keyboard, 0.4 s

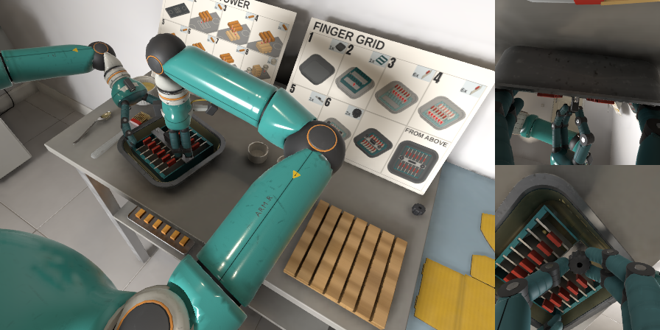R -130 517 467, -1 100 1, 10 1 -99, 16, tips 0 -17 145, 12 17 147, -12 16 146. L -220 545 554, 62 48 -61, 67 6 74, 126, tips 0 74 145, 12 -73 147, -12 -73 146. Camera 594, 3 78 63, 100 -4 0

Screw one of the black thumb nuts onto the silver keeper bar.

R> f7 x15
